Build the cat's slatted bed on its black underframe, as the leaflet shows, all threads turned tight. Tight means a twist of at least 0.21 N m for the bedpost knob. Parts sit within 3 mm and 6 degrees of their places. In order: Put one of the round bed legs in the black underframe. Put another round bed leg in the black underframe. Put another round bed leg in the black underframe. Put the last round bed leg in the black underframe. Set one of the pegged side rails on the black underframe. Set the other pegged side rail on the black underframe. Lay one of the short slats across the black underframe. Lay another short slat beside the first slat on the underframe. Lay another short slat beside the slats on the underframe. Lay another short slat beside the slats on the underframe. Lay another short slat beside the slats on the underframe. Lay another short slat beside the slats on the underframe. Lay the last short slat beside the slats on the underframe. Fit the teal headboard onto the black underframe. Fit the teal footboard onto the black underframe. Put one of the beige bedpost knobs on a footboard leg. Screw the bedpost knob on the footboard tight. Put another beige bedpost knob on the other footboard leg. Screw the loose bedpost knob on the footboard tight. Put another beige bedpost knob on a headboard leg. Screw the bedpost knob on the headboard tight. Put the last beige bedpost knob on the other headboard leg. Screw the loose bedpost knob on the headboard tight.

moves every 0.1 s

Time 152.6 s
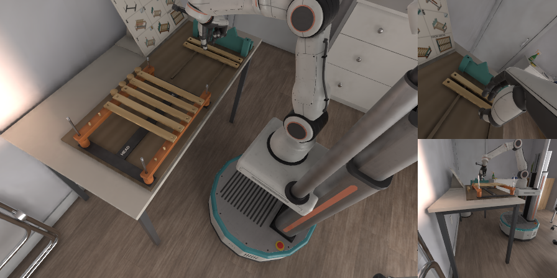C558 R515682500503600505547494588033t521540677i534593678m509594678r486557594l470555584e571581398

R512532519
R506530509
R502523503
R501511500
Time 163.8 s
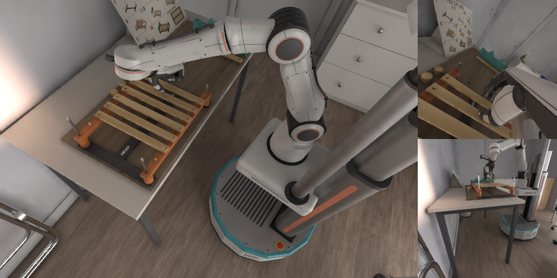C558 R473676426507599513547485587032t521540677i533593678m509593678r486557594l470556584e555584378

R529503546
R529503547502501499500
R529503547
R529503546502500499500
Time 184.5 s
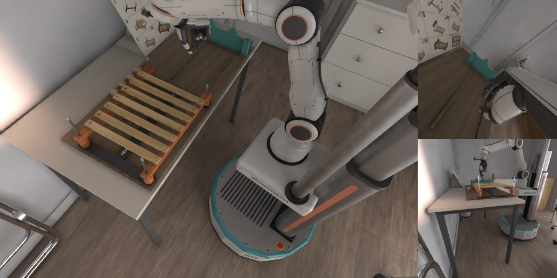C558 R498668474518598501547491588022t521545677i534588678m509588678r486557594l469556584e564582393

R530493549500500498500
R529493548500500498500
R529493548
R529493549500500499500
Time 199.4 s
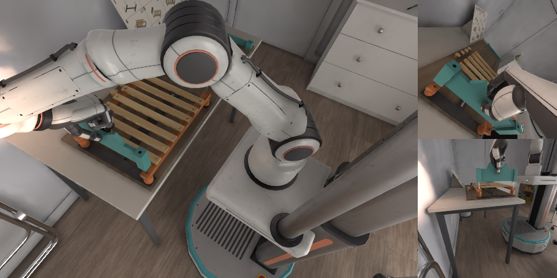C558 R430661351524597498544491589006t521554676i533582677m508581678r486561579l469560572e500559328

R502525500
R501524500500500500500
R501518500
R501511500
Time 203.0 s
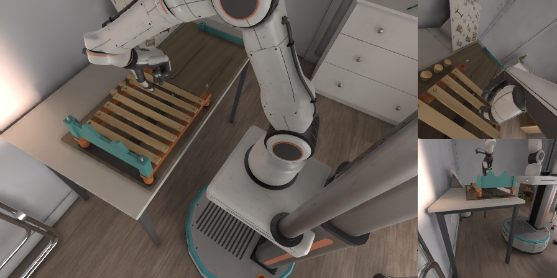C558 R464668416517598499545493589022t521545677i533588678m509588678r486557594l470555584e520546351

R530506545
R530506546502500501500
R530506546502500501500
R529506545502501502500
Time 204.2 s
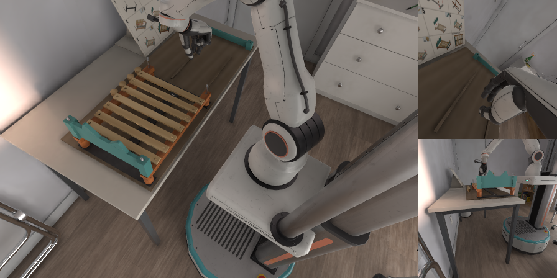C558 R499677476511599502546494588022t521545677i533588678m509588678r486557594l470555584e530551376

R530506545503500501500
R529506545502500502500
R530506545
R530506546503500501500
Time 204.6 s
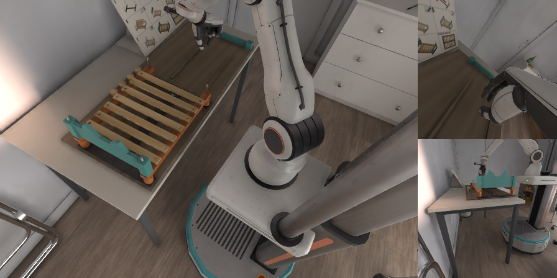C558 R511680496509600502547494588022t521545677i533588678m509588678r486557594l470555584e533557387

R529506545503501502500
R528506544
R529505545502500501500
R529506546503500501500
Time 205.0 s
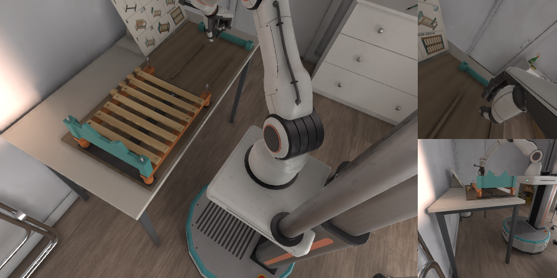C558 R522683516506600503547495588022t521545677i533588678m509588678r486557594l470555584e537566398

R529506544503500502500
R529506545
R529505544502500501500
R526505540503500501500
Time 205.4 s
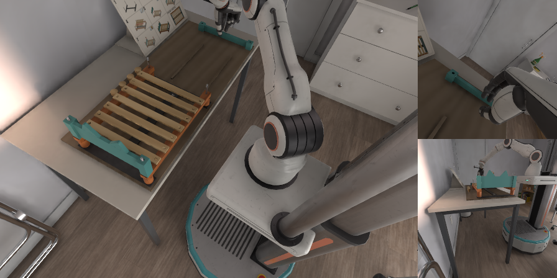C558 R534686536504600504547495588022t521545677i533588678m509588678r486557594l470555584e542579409

R522505534503500501500
R515508523
R507511513
R502508505
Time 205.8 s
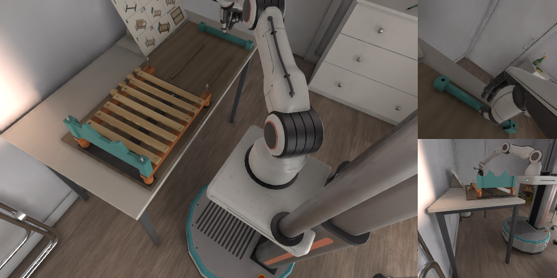C558 R539691545503600505547494588022t521545677i533588678m509588678r486557594l470555584e545591415

hold
hold
R500499499
hold
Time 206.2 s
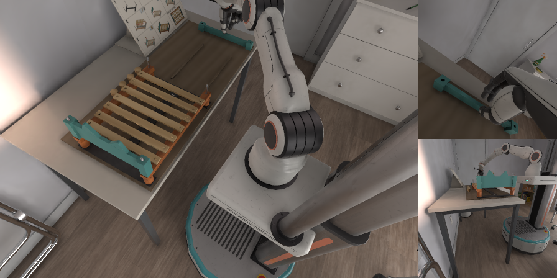C558 R539691545503600506547493588022t521545677i533588678m509588678r486557594l470555584e545591415

hold
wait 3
R499498497
hold
R499498498
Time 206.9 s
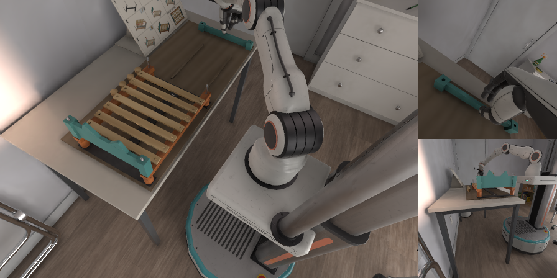C558 R538691545503600506547493588022t521545677i533588678m509588678r486557594l470555584e545591415

hold
hold
R500506499
R500514500
R500518500
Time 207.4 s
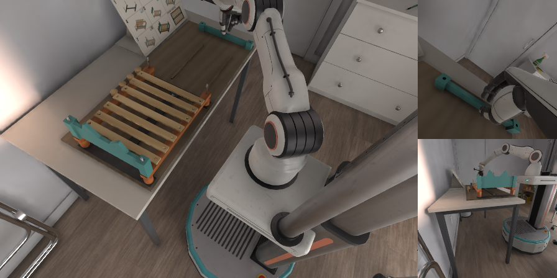C558 R538694545503600506547493588022t521545677i533588678m509588678r486557594l470555584e545593416

R501515499501500501500t500504500i500496500m500497500
R501509499t500506500i500494500m500494500
Rt500506500i500494500
Rt500505500i500494500m500494500
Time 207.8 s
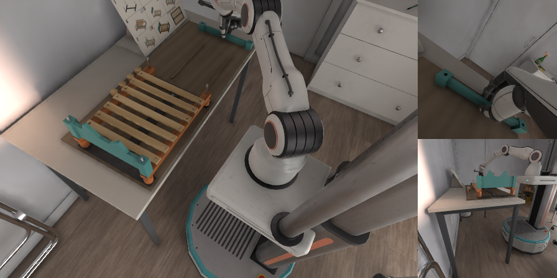C558 R538699545503600506547493588011t521550677i534583678m509583678r486557594l470555584e545596416

Rt500502500i500494500m500494500
R500499498t500502499i500498499m500499499
Rt501515495i499493497m499495497r500501497l500501499
Rt503529489i497489495m499490494r500500496l501501496
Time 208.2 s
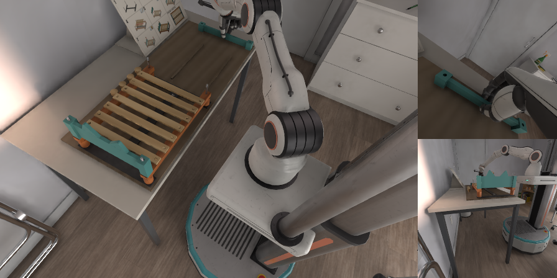C558 R538699545503600506547493588008t521551677i534580678m509581678r486557594l470555584e545595416

Rt504536485i496483493m499484492r500500496
Rt504534486r500500496l501501496
R500498499r500500496l501501497
Ri497483493r500500496l501501497
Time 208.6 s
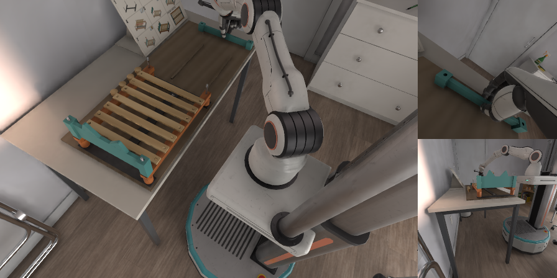C558 R538699545503600506547493588006t521553676i533580678m509580678r486557588l470557579e545595416

Rr500501496l500501497
R500497498
R499489496r499501496l500501497
R496481492
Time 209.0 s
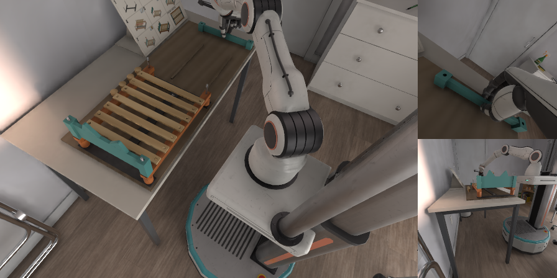C558 R538698544502600506547493588006t521553676i534580678m509580678r486558584l470558575e545594416

R489479482r499501497l500501497
R483483472
R477485463r500502498
R474485458
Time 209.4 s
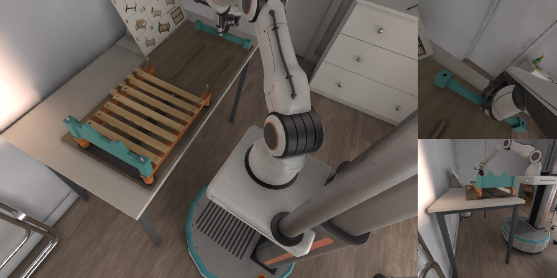C558 R532690534502600507547492588006t521553676i534580678m509580678r486559581l469559573e542580409

R473485454499501500500
R474485454r500502499
R473485455
R473485455
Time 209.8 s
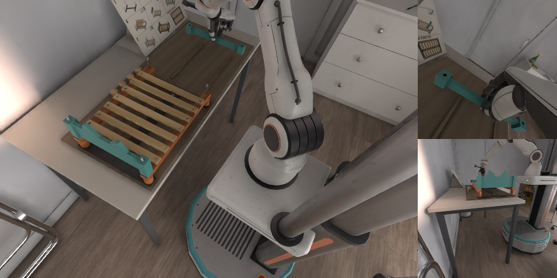C558 R521684515502600508548492587006t521553676i534580678m509580678r486561580l469559572e538565397

R473486456
R473486455
R473485454
R474485456
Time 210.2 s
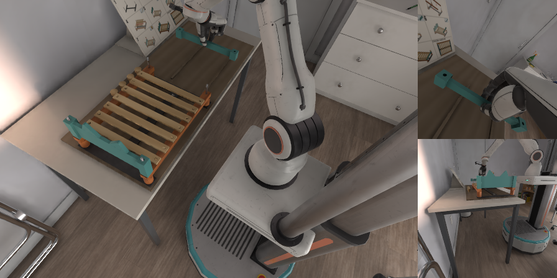C558 R510678495503600508548492587006t521553676i534580678m509580678r486561579l469559572e535555385

R473486456
R472486455
R473486455
R473485455
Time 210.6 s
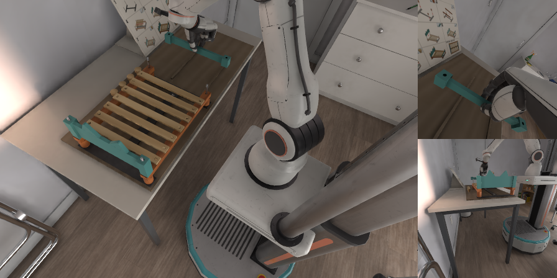C558 R499672476503600508548492587006t521553676i534580678m509580678r486561579l469559572e534548373

R474485456
R473485456
R473486456
R474487457
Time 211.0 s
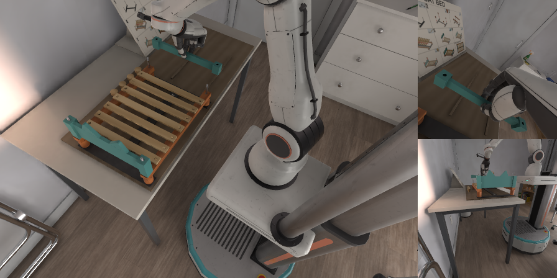C558 R488666457503600508548492587006t521553676i534580678m509580678r486561579l469559572e534543362

R477488461
R481491468
R488499479
R493506489
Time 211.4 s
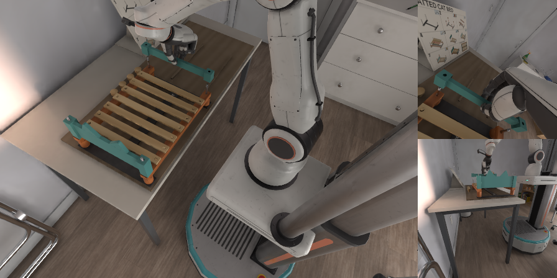C558 R481663443503600508548492587006t521553676i534580678m509580678r486561579l469559572e534541356

R498506496
hold
hold
hold
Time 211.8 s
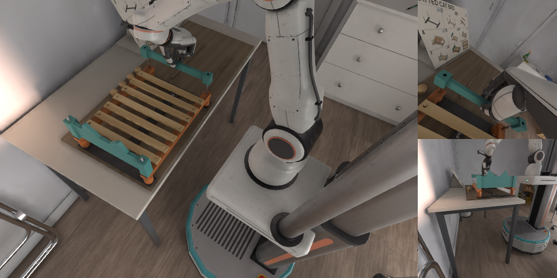C558 R480665442503600507548493587006t521553676i534580678m509580678r486561579l469559572e533542356

hold
hold
hold
Rt505534486
hold
R501500500
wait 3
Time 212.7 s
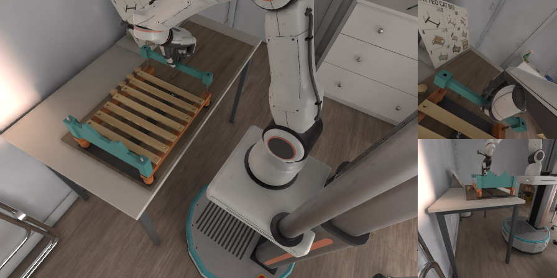C558 R480665443503600507548493587006t521553676i534580678m509581678r486561579l469559572e533542356

R502502500
R503505500501501500500
R503507500
R501506499
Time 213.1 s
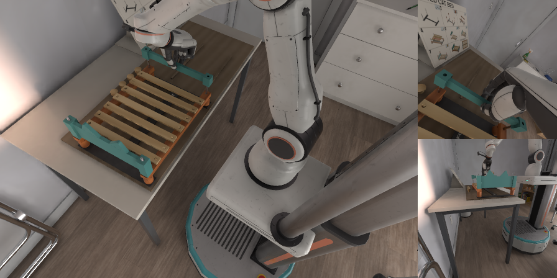C558 R481668443503600507549492587006t521553676i534580678m509581678r486561579l469559572e532542357

R501505499
R501504500501500500500
hold
hold
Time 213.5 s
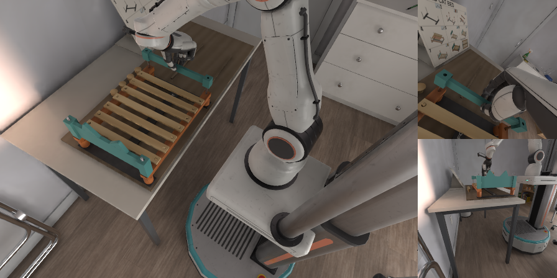C558 R481669443503600508549491587006t521553676i534580678m509580678r486561579l469559572e531543358

hold
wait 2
R501507499
R501516499
R501522499
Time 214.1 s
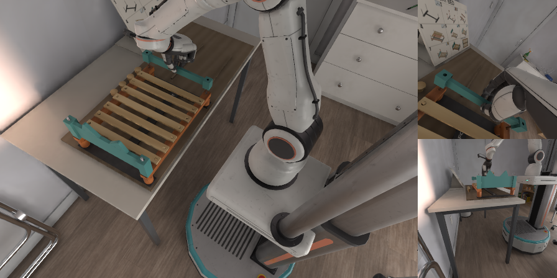C558 R481673443503600508549492587006t521553676i534580678m509580678r486561579l469559572e529544359

R501522500500500500500
R501518500
R501512500
hold
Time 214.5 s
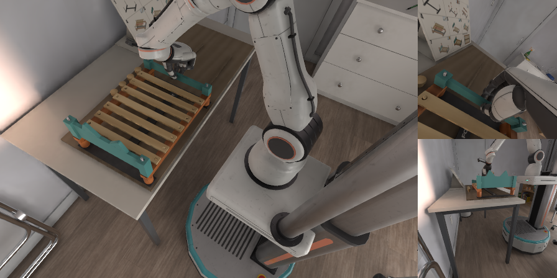C558 R481681443503600508549492587006t521553676i534580678m509580678r486561579l469559572e525547362

R501500499
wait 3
Rt503517494i498491497m499492496
Rt500499500i500499500m500499500
R501498500i500501500m500501500
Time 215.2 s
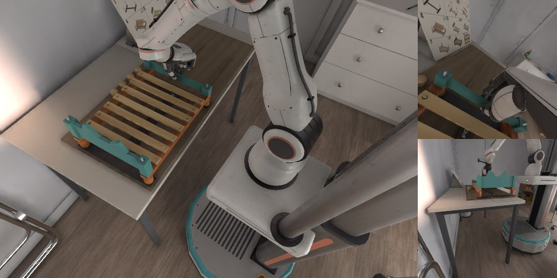C558 R481681443503600508549492587008t521552676i534580678m509581678r486561579l469559572e525547362

Rt500499500i500502500m500502500
Rt500499500i500502500m500502500
Rt500498500i500503500m500503500
Rt500493500i500507500m500507500r500497504l500498504
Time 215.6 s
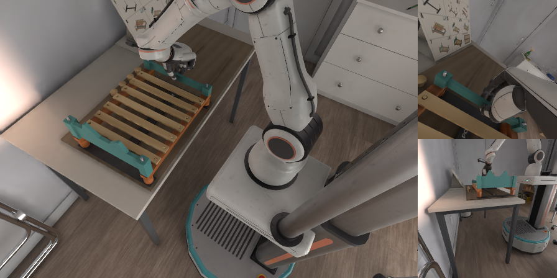C558 R481681443503600508549492587013t521550677i534583678m509584678r486561579l469559572e525547362

Rm500506500r500496505
Rt500496500r500497509l501497505
Rt500501500i500499500m500499500r500499506l501499507
R499494500500499500500t500496500i500504500m500504500l501499505
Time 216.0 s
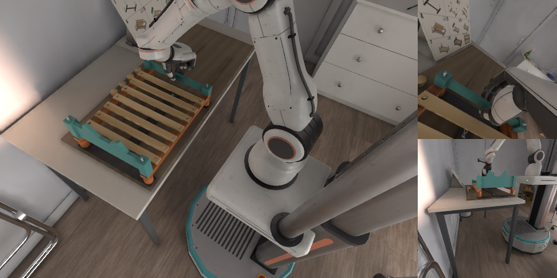C558 R481681443503600508549492587024t521544677i534589678m509589678r486557588l469556579e525547362

R497485501500498500500t500495500i500505500m500505500r500500503l501500505
R490481505499495500500r500500503
R482484510499491500500r500500503
R474488515498487500500r500500503l500500501
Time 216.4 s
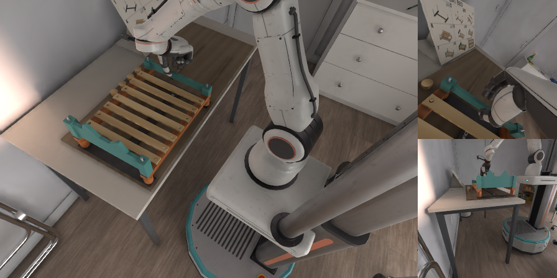C558 R476675445503600507542492590033t521539677i534594678m509594678r486557592l470556584e527545361

R467489519498484501500
R464489521498483501500
R463488522499482501500
R463487521499482501500
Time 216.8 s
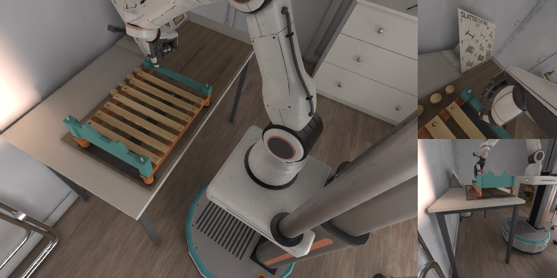C558 R460671453502600504518496598034t521539677i534594678m509594678r486557594l470556584e524548364

R464487521498482501500
R464491521498482501500
R463495522499482502500
R467506519499484502500
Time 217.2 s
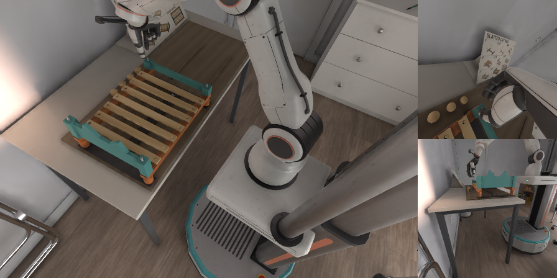C558 R443667461501600501491499600034t521539677i534594678m509594678r486557594l470556584e520553369

R474518516499487502500
R482532511500491502500
R490542506500495502500
R496542502
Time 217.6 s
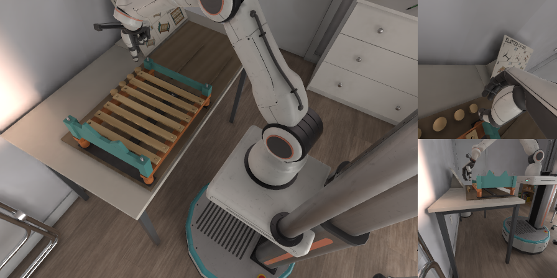C558 R434680466501600499476501597034t521539677i534594678m509594678r486557594l470556584e513562377

R500533500501499501500
R501518499
hold
R501501499
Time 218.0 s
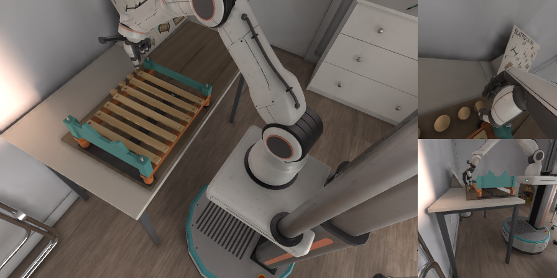C558 R434689466500600500475501597034t521539677i534594678m509594678r486557594l470556584e511566379

hold
hold
R501501500
R501508500
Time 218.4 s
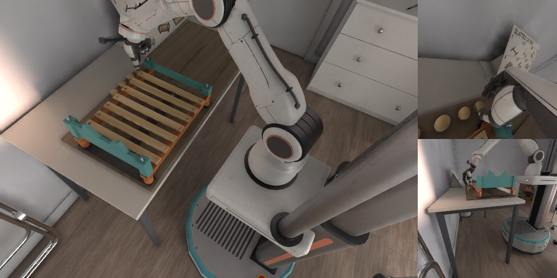C558 R434690466500600500476500597034t521539677i534594678m509594678r486557594l470556584e511566379

R501515500
R501518499500501501500
R501516499t500503500i500496500m500497500
R501510499t500506500i500493500m500494500
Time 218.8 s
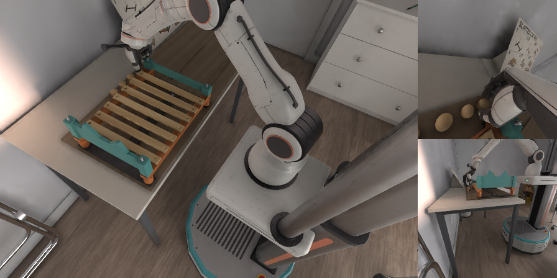C558 R434697466500600499476500597033t521540677i534593678m509594678r486557594l470556584e509569381

R501503500
Rt500501500i500493500m500494500
Rt501505499i499497499m500498499r500500499
Rt502515496i499494497m499495497r500500496l500500497
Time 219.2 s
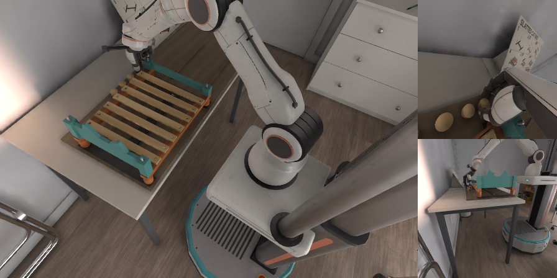C558 R434698466499600500476500597025t521541677i534587679m509588679r486557594l470556584e509570381

Rt503524493i498492497m499492496l501501496
Rt502524493i498489497m499490496r500500496
Ri498488497m500489496r500500496l501501496
Rr500500496
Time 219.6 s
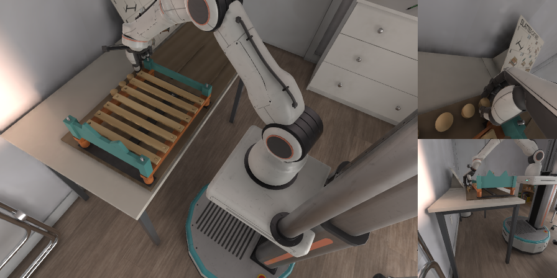C558 R434698466499600500476500597023t521545676i534587679m509589678r486557588l470557580e509570381

Ri498488496r500501496l500501497
R501498499r499501496l500501497
R501490499
R500479500r499501496l500501497
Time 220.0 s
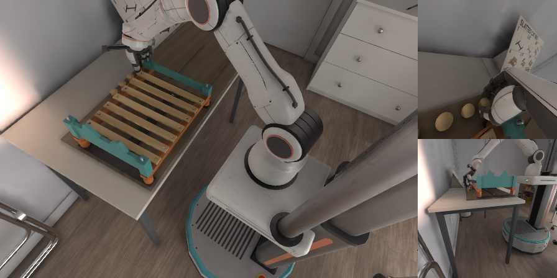C558 R434697466499600500476500597023t521544677i534587678m509589678r486558584l470558576e509569381

R500466500
R502458500l500501497
R507454497500499500500r500502498
R512454494500497500500
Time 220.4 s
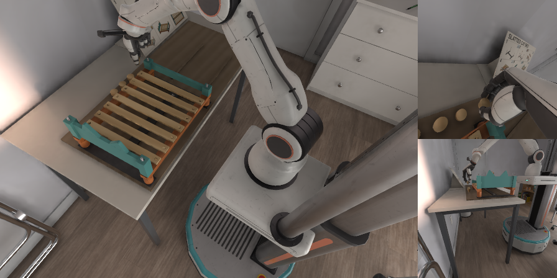C558 R435680466499600500476500597023t521544677i534587678m509589678r486559580l469559573e514561376

R521459490499494500500
R527467487499492499500
R526475487499493499500
R522483489499494500500
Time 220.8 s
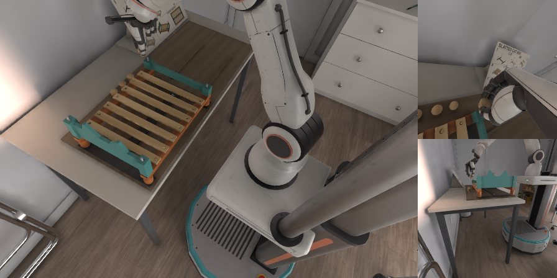C558 R445665462499600500467500594023t521544677i534587678m509589678r486560580l469559572e526550369

R514495492499496500500
R508504495
R504505498500499499500
hold
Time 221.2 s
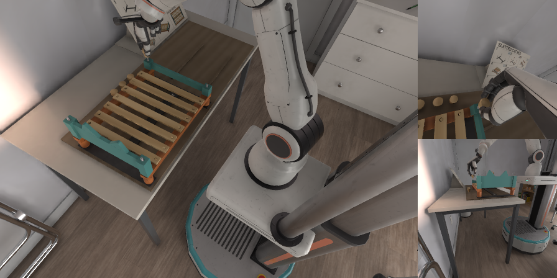C558 R449665460500600500463500593023t521544677i534587678m509589678r486560580l469559572e529548368

hold
hold
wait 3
R500503499
R500506499
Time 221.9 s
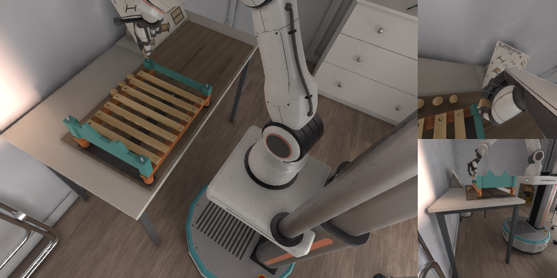C558 R449666460500600500463500593023t521544677i534587678m509589678r486560580l469559572e528548368

R501507499
R501505499
R501503499
hold
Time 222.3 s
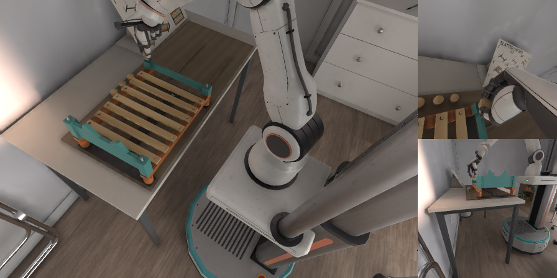C558 R449668459500600500463500593023t521544677i534587678m509589678r486560580l469559572e528548369

hold
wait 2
R501502500t501520494i498490497m500491497r500501499
R501504500499501500500t501518495m500492497
R501503499499507500500t501517495i498491497
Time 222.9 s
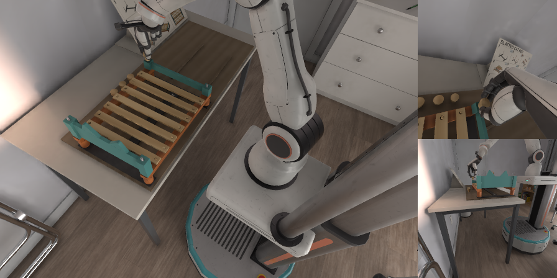C558 R449670459500600499463501593023t521544677i534587678m509589678r486561579l469559572e527549369

R500500500500515500500t501516495i498492497m499493497
R500501500500526500500
R500500500500536500500t502515496i499493498
R501500500500542499500m500494498
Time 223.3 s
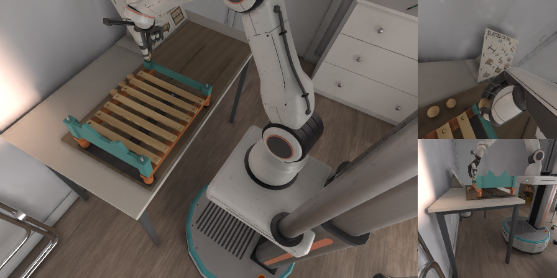C558 R449670460499600499498501600023t520543676i534586678m508588678r486561579l469559572e522552369

R501500500500545499500
R500500500499545499500
R501500501499544499500i498494498
R501500501499543499500
